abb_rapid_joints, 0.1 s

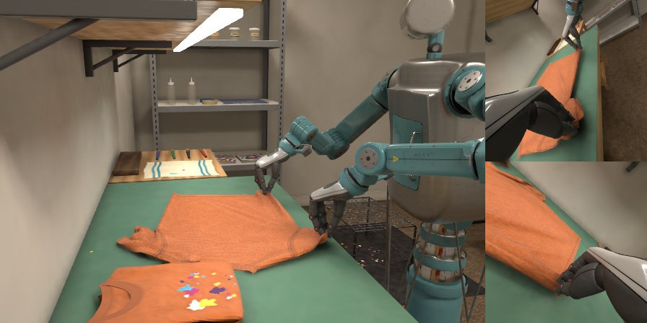R joints 47 19 -51 106 9 -90 53, 537 -82 29, 6 0 -100, 100 -1 6, 0, tips 15 40 125, 22 51 126, 4 45 123. L joints 45 77 -57 128 58 -42 16, 423 259 39, 3 -2 -100, -78 62 -4, 0, tips 16 -37 126, 21 -50 126, 8 -49 126. Torso joints 255. Base. Camera 628 1109 414, -1 -97 -24, -100 1 0
T_ROB_R: MoveAbsJ [47.0,18.6,-51.4,106.4,8.9,-90.1,53.3], vmax, fine, tool0;
T_ROB_R: g_MoveTo 0.0;
T_ROB_R: Set_thumb [15.3,40.1,125.3];
T_ROB_R: Set_index [22.2,51.5,126.0];
T_ROB_R: Set_middle [3.7,44.9,123.2];
T_ROB_L: MoveAbsJ [44.8,77.0,-56.8,127.9,58.3,-42.1,16.0], vmax, fine, tool0;
T_ROB_L: g_MoveTo 0.0;
T_ROB_L: Set_thumb [15.7,-37.0,125.9];
T_ROB_L: Set_index [20.8,-50.3,125.6];
T_ROB_L: Set_middle [7.6,-48.5,126.1];
Set_torso [254.9];
Set_base [0.0,0.0,0.0];

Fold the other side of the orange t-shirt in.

T_ROB_R: MoveAbsJ [46.9,18.7,-51.4,106.5,8.8,-90.2,53.4], vmax, fine, tool0;
T_ROB_R: Set_thumb [19.4,72.7,108.6];
T_ROB_R: Set_index [18.8,27.8,114.5];
T_ROB_R: Set_middle [4.7,39.8,119.6];
T_ROB_L: MoveAbsJ [44.9,76.9,-56.7,127.8,58.3,-42.4,16.3], vmax, fine, tool0;
T_ROB_L: Set_thumb [19.2,-73.6,109.0];
T_ROB_L: Set_index [19.2,-29.7,115.7];
T_ROB_L: Set_middle [4.8,-37.7,119.7];
Set_base [0.0,-0.1,0.0];
